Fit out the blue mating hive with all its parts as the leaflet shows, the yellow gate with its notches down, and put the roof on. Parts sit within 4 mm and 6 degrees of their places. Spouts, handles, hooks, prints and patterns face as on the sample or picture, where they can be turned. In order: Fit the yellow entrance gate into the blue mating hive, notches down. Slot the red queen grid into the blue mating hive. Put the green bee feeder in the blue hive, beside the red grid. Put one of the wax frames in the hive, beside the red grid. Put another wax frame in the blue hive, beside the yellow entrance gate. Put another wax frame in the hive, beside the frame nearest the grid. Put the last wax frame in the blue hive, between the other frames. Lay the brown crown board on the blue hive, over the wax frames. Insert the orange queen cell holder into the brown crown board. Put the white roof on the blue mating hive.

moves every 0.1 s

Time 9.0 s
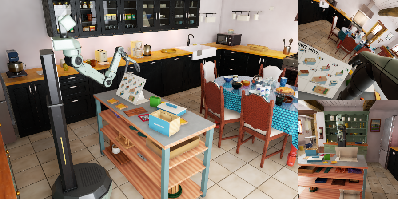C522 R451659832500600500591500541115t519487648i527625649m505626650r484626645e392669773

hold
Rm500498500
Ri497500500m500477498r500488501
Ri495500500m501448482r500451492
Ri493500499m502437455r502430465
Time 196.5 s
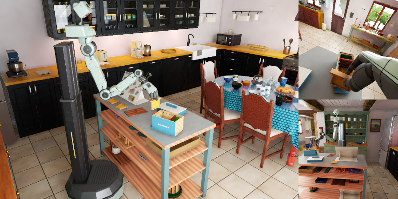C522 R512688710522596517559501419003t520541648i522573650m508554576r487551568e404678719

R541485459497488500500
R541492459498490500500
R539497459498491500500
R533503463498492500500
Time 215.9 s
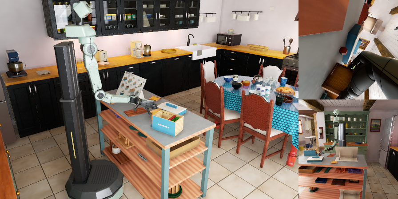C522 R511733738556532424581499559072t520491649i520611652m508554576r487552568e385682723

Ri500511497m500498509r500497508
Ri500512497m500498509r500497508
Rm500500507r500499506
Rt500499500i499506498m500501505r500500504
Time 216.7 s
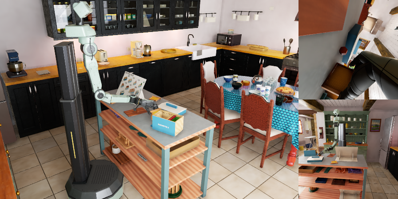C522 R511733738556532424581499559080t519487648i520620650m508553589r487549579e385682723

hold
R498499503
R494499508
R491499512
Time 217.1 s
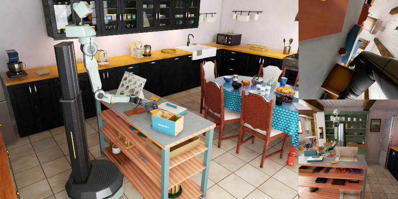C522 R510733740556532424581499559080t519487648i520620650m508553589r487549579e384682723

R490498513
R492498511
R496500505
hold
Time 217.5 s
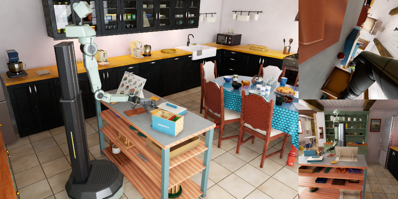C522 R507732745556532424581499559080t519487648i520620650m508553589r487549579e384682724

hold
hold
R500501500
R500502500
hold
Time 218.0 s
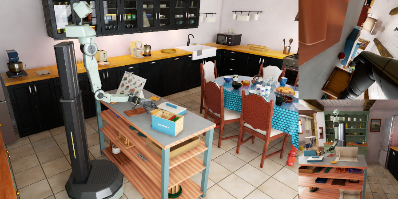C522 R507733744556532424581499559080t519487648i520620650m508553589r487549579e384682724

hold
hold
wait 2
R496499506t500503501i499499500
R491498512t500506501i499495500
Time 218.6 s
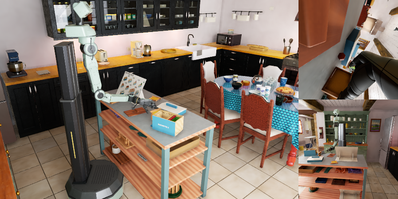C522 R506733745556532424581499559078t519488648i520618650m508553589r487549579e384682724

R488495515502502500500t500509501i500493500
R488491515504505500500t500510500i500495498
R492485510507511499500t500510500i500497498
R497480502511517499500t500510500i500496499
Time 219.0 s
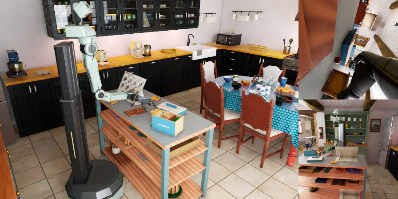C522 R501729751550537421585495552061t520500649i519609650m508553589r487549579e384682726

R502477496514521499500t500511500i500493500
R504477492516523498500t500511500i500490500
R506480491518523496500t500510500i500490500
R508483490519522496500t500510500i500490500
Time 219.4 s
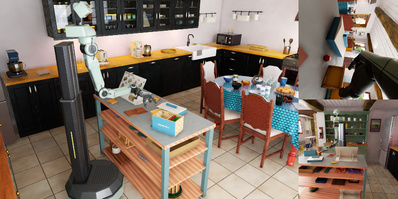C522 R501720748525556421597483518043t519514649i519599650m508553589r487549579e391680731

R510486489519522496500t500509500i500490500
R510489489518522497500t500509500i500489500
R511491489517523498500t500508500i500495500
R511491489516524498500t500503500i500496500
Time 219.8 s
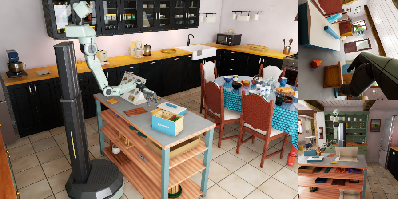C522 R505716744503576435595478479026t519525649i520587650m508553589r487549579e402677736

R511492489515524498500t500498500i500499500
R511493488515524498500t501503499i501493499
R510492487515524497500t500501500i500498500
R509493487514523497500t500504499i500497499
